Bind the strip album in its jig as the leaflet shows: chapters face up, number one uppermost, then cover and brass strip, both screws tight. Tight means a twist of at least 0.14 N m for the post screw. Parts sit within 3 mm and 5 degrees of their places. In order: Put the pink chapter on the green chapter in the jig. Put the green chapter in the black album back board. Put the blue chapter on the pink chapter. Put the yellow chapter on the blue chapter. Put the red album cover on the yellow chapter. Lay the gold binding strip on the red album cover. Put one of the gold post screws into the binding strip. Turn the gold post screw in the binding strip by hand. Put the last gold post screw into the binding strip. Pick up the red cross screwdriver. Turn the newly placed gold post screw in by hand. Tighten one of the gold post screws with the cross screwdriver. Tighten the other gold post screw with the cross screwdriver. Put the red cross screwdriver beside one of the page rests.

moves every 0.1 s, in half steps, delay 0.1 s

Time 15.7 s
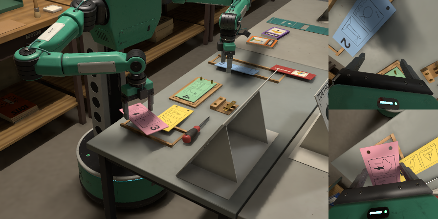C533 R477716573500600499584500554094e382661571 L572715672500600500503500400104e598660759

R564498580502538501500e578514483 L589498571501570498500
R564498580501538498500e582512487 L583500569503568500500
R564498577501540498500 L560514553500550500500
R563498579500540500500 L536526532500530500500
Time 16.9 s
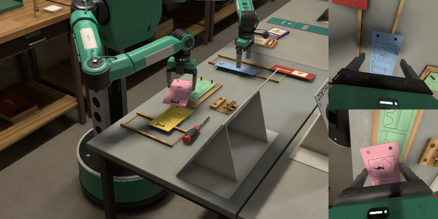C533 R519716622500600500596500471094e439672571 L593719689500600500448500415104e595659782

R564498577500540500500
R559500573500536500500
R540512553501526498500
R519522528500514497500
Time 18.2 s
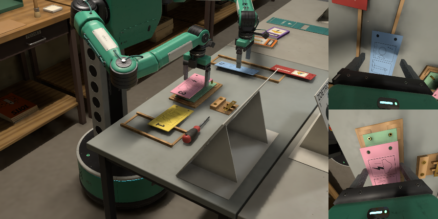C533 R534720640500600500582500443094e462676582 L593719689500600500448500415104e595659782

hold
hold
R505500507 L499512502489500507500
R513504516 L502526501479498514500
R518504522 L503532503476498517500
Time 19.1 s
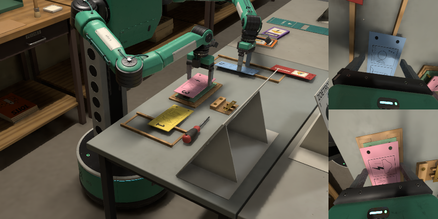C533 R539721644500600499582500443094e467677586 L593727689488598484450480416104e592663790

R502506504
R499506502
R497506500500502500500
R497504500
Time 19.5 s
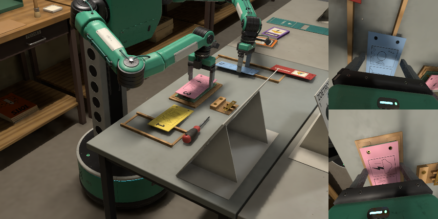C533 R540723645500600500582500443094e468678587 L593728688488598484450480416104e592663790

R497504500
hold
hold
L499500502500500500486
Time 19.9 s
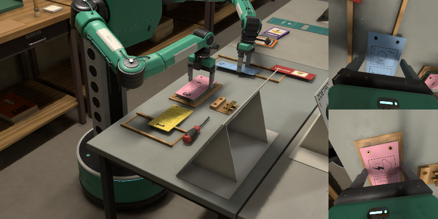C533 R540725645500600500582500442094e468679587 L593728688488598484450480416104e592663790

hold
L497498500
hold
hold
L497498500500500500495
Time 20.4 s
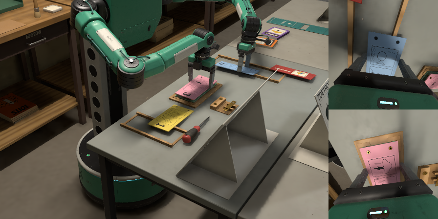C533 R540724645500600500582500442094e468679587 L593728688488598483450480416094e592663790

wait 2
R498504499
R498508499
R497512500
R497510500
hold
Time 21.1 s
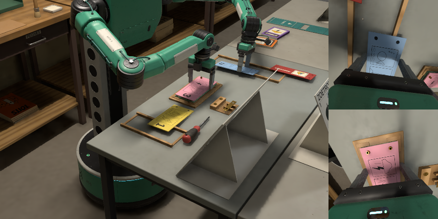C533 R540726645500600500582500442094e468679587 L593728688488598483450480416094e592663790

R497500500501500498514
R497500500503500500513
hold
hold
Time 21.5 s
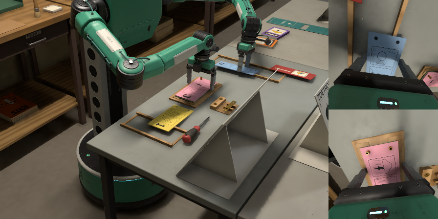C533 R540727645500600500582500442107e467680587 L593728688488598484450480416094e592663790

R497494500 L498494499
R496472499 L497470497
R495450496498500499497 L494446495500498500500
R488444486 L482440488501490498500e506482489
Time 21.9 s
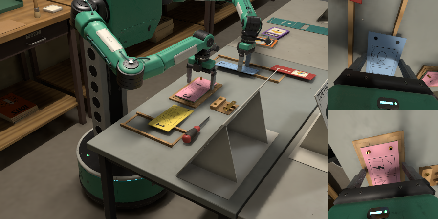C533 R540725645500600500582501442107e468679587 L593726688488598484450480416094e592663790

R480454471500498500500 L466452475501478498500e510484472
R467472442 L445472453504460498500e516494449
R456488418 L426490435507446498500e520506424
R449498407 L418496426508442496500e521510404
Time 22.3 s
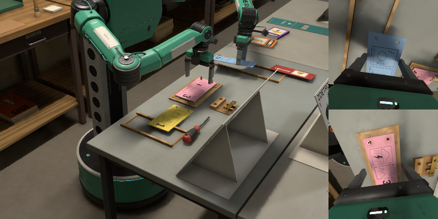C533 R536716639500600500582500443104e463674582 L587716683492598483465482408094e594660785

R447500409500498500500 L415498427507440498500e517510393
R449498410 L414498431507438501500e512508386
R449498410 L414498431507438501500
R449498407 L414496431507440501500
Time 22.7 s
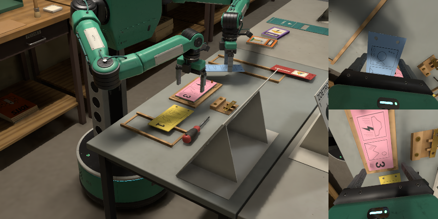C533 R526716619500600500583500444104e445672574 L570716668500599488507488401094e597661764

R449498407500498500500 L414498431506440502500
R449498410 L414498431506438505500
R452500416 L414498431506438505500e473508378
R466514440 L413498433506438505500
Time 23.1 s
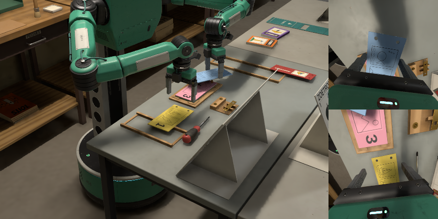C533 R515716599500600500583500444104e428670569 L552716653502600495550494413094e595664738

R481526467 L418500436505442504500
R493520489 L441512455502460504500
L470522476500478503500
L489518494
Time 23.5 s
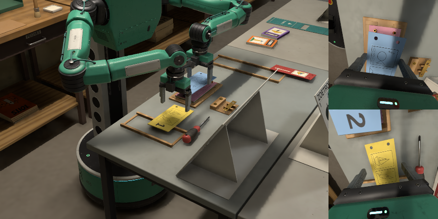C533 R510720590499600500583501444104e420671568 L536717640501600500579499439094e588666717

R499498504
hold
R499498502
L500498503500498500500
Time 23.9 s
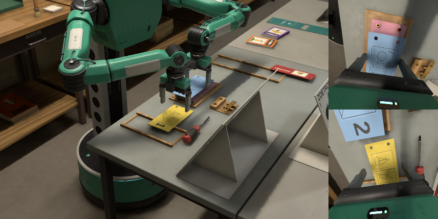C533 R510720590499600500583501444104e420671568 L534720639500600500581500442094e587668716

hold
R501498506
R502496507
hold
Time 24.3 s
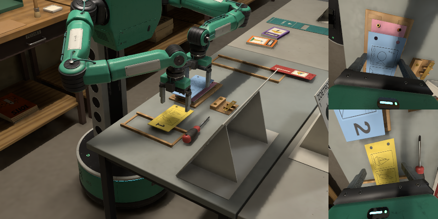C533 R510720590499600500583501444104e420671568 L534720639500600500582500443094e587668716

hold
hold
R500516503496498502500 L507498513
R502532504491496505500 L514500524
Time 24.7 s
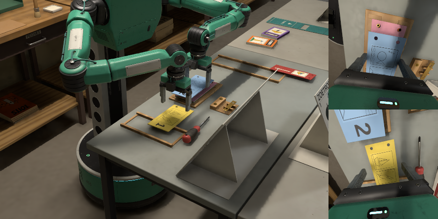C533 R510720591499600500583500444104e421671568 L534720639500600500582500443094e587668716

R502538507489496507500 L519502528
R502534507491496505500 L517502527500502500500
R500528503495498503500 L511504519
R499518502 L504506511
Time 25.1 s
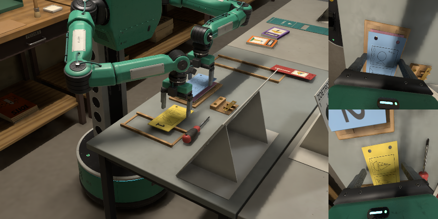C533 R511728592495600493585500447104e424673569 L538720644500600500581500442094e590669721

R497508500 L502508504
R499502502 L500508503
L499508502
L499506502
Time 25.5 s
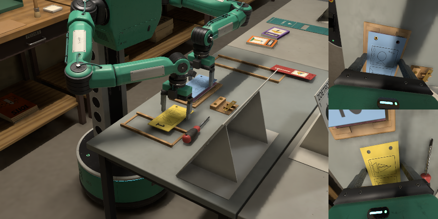C533 R511730591495600493585501447104e424675569 L538722645500600500581500442094e590669723

hold
hold
R499498502499500502486
hold
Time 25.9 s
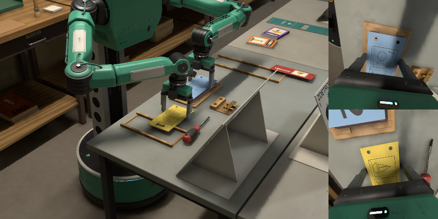C533 R511730591495600493585501447102e424675569 L538723645500600500581500442094e590670722

hold
hold
R499498502500500500495
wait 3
L500498503
R499498502 L502500504
hold
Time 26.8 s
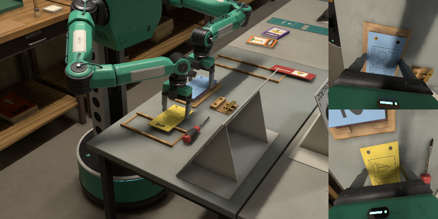C533 R511730591494600493585501447094e424674569 L539723645500600500581500442094e590670723

hold
hold
L499504502
R499498502 L499510502
hold
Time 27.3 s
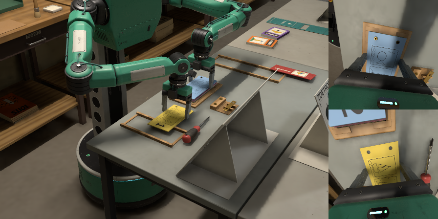C533 R511730591494600493585501447094e424674569 L539724645500600500581500442094e590670723

L500502503499500502514
L500498503499500502513
L499498502500500500500
hold
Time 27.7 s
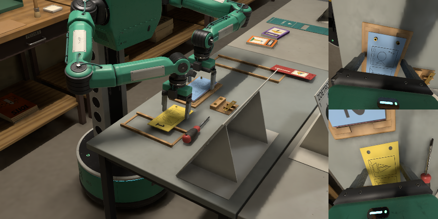C533 R511730591494600493585501447094e424674569 L539725645500600500582500442107e590671724

R499494502 L499494502
R499472502 L502472504
R500448503 L508452506500502500497
R502440510 L531452512500512500500
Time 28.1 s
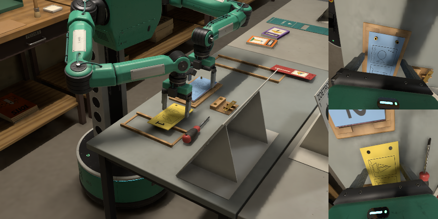C533 R511725591494600493585501447094e425672569 L539720645500600500581500442104e591669724

R506446518 L557466518500522500500e519472541
R522462543501500498500 L585484525500530500500e522474559
R534478569503502497500 L599494531500536500500
R543488586504502498500 L605498533500538500500
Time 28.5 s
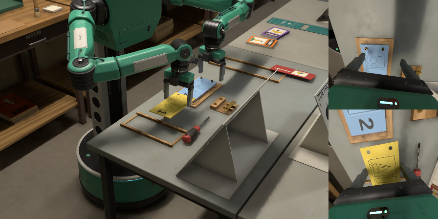C533 R514717597495600493585500447094e428670569 L553716649500600500570500429104e594664731

R546494593504502498500 L605498533500538500500
R547498594505502497500 L605498533501538498500
R546500593504502495500 L603498532501540498500
R546498593504504495500 L603498532501540498500
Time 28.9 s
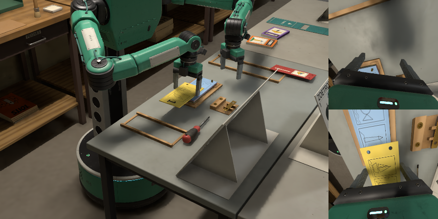C533 R524716616497600497584500445094e443672573 L575716655500600500547500412104e597662745

R546498593 L603498532500538500500
R542502588504502498500 L603498532498538499500
R537508576505502497500 L603498532500538497500e502488532
R522518549 L601498530501538498500
